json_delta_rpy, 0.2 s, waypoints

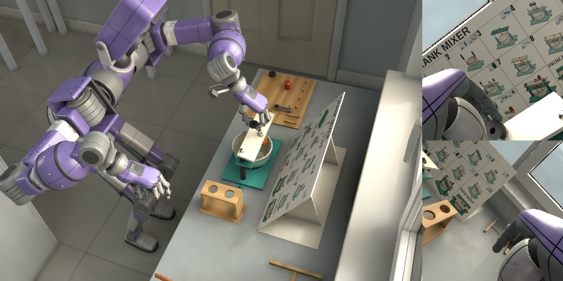R 421 -389 245, 10 -8 -99, 96 26 8, 45, tips 15 5 125, 15 87 125, 6 43 74, -10 40 66. L 581 -8 203, -1 -1 -100, -100 0 1, 21, tips 15 -27 124, 24 -62 125, 6 -64 125, -10 -43 56. Base. Camera 930 -969 1287, -31 59 -75, 92 38 -8

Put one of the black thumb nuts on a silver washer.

{"right": {"position": {"x": 12.8, "y": 30.4, "z": -6.2}, "rotation": {"roll": -3.8, "pitch": -4.0, "yaw": 8.1}, "grip": 0.30, "thumb": {"thumb_x": 0.0, "thumb_y": 13.0, "thumb_z": 0.0}, "index": {"index_x": 0.0, "index_y": -11.7, "index_z": 0.0}, "middle": {"middle_x": -0.1, "middle_y": -0.2, "middle_z": 0.4}, "ring": {"ring_x": 0.0, "ring_y": 0.0, "ring_z": -0.7}}, "left": {"position": {"x": -0.1, "y": 58.3, "z": 5.7}, "rotation": {"roll": 0.4, "pitch": 0.4, "yaw": 0.0}, "grip": 0.06, "thumb": {"thumb_x": 0.9, "thumb_y": -18.3, "thumb_z": -5.2}, "index": {"index_x": -1.5, "index_y": 9.0, "index_z": -3.0}, "middle": {"middle_x": -0.3, "middle_y": 9.8, "middle_z": -3.8}, "ring": {"ring_x": 0.0, "ring_y": -0.1, "ring_z": 0.0}}}
